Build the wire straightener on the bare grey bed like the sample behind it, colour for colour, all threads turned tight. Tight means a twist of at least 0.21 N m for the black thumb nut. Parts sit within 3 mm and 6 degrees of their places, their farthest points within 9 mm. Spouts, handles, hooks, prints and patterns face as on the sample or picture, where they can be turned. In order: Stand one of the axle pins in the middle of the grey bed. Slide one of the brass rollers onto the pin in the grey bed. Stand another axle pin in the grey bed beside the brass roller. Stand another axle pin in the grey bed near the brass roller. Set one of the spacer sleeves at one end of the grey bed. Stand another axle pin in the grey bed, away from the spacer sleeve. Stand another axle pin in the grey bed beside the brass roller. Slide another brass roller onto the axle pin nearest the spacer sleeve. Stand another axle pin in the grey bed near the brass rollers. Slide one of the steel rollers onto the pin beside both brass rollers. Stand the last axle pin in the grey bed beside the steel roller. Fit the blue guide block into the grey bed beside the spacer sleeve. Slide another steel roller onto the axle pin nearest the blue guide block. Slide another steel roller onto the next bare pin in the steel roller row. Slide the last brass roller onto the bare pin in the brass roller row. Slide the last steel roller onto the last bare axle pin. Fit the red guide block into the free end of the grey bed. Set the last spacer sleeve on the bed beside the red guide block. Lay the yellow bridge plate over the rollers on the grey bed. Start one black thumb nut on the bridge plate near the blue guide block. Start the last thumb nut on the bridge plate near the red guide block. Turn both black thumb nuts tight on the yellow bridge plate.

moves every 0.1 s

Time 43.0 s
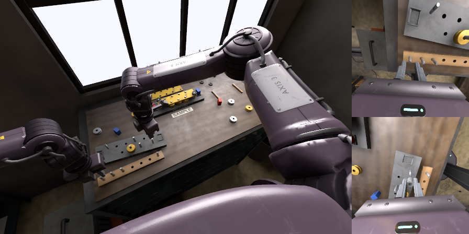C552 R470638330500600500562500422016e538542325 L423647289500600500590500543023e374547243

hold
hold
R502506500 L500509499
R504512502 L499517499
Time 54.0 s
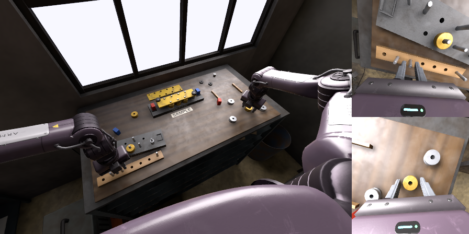C552 R608662390524594524571500430052e598557309 L440654298499600500581500559023e384553262

R499498498500500500460
R499499499500500500460
hold
hold
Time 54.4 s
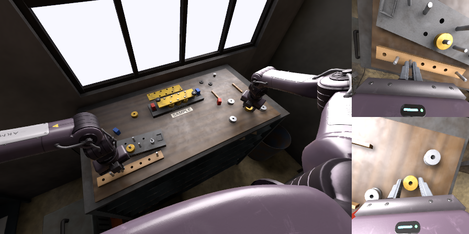C553 R608662390524594524571500430044e598557309 L440653298499600500581501559008e384553262

R499498498501500500460
R499498498501500500490
R499498498500500500490
R500497498500500500490
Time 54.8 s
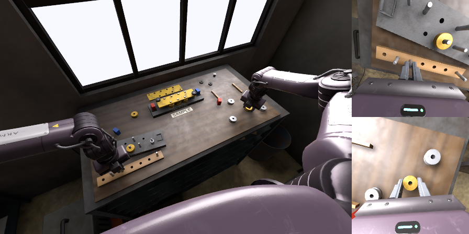C553 R608662390524594525571500430037e598557309 L440653298499600500581501558008e384553262

R500492499 L499496499
R499488499 L499491498
R499490498 L500485498
L499482501
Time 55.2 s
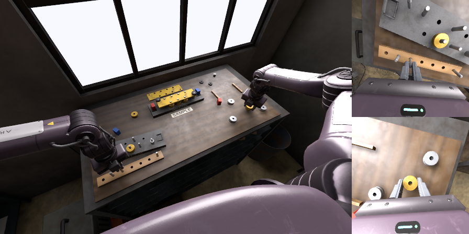C553 R608659390524594525571501430037e599556308 L440649298499600500581500559008e383551261

L496485513
L492490527500498500500
L489496536500497499500e510495512
L489499539500497499500
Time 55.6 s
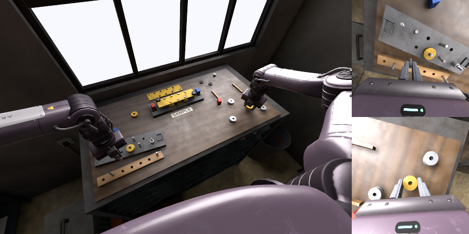C552 R608659390524594525571501430037e599556308 L437645308500600500580500560008e386548264

L490500531
L493501519501499501500
L497501508501499501500
hold
